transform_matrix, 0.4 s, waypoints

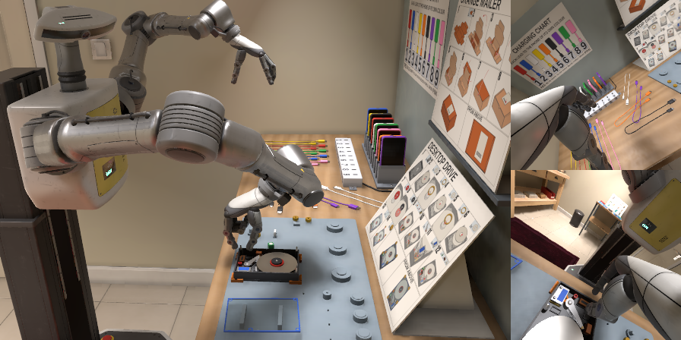R 472 -147 63, -3 0 -100, -100 7 3, 8, tips 16 33 135, 17 68 135, 7 47 79, -11 43 71. L 451 419 335, 0 0 -100, -100 0 0, 104, tips 9 10 133, 25 -112 135, 6 -113 135, -11 -113 131. Base. Camera 605 -1133 662, -9 92 -38, 100 9 -2
right matrix: -0.074 -0.997 -0.035 0.472 -0.997 0.074 0.000 -0.147 0.002 0.035 -0.999 0.063; gripper: 0.008; thumb: 0.016 0.033 0.135; index: 0.017 0.068 0.135; middle: 0.007 0.047 0.079; ring: -0.011 0.043 0.071
left matrix: 0.000 -1.000 0.003 0.451 -1.000 0.000 -0.002 0.419 0.002 -0.003 -1.000 0.335; gripper: 0.104; thumb: 0.009 0.010 0.133; index: 0.025 -0.112 0.135; middle: 0.006 -0.113 0.135; ring: -0.011 -0.113 0.131
base: 0.000 0.000 0.000

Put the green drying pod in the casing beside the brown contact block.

right matrix: -0.074 -0.997 -0.036 0.472 -0.997 0.074 0.000 -0.138 0.003 0.036 -0.999 0.078; gripper: 0.009; thumb: 0.015 0.033 0.135; index: 0.017 0.067 0.136; middle: 0.007 0.047 0.080
left matrix: 0.001 -1.000 0.004 0.451 -1.000 -0.001 -0.001 0.419 0.001 -0.004 -1.000 0.335
